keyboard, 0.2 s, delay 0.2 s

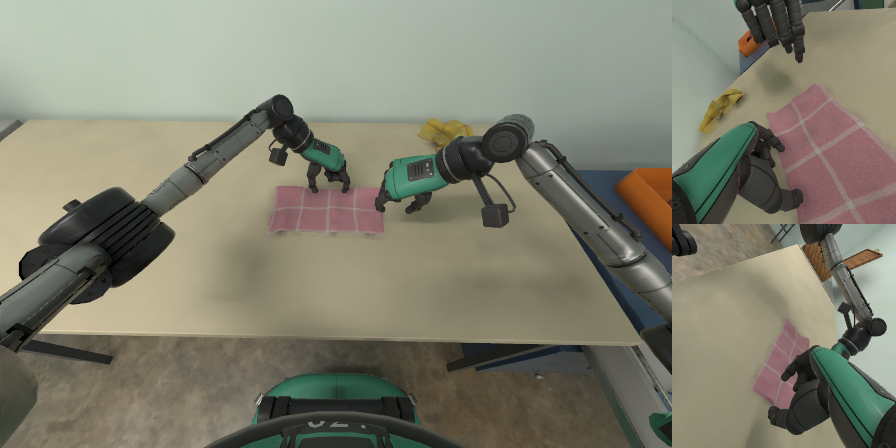R 121 388 319, 1 97 25, -100 0 6, 24, tips 15 19 125, 15 74 126, 7 43 74, -10 40 66, -21 39 60. L -17 459 442, 0 100 0, -100 0 1, 39, tips 15 -11 125, 14 -85 126, 6 -43 74, -10 -40 66, -21 -39 59. Base. Head 0 45. Camera 1254, 0 81 59, 100 0 0

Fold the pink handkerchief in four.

R> x1 L> x39 thumb 0 -12 -3 index 1 12 -3 middle 0 0 -2 ring 0 0 -2 little 0 -1 -1
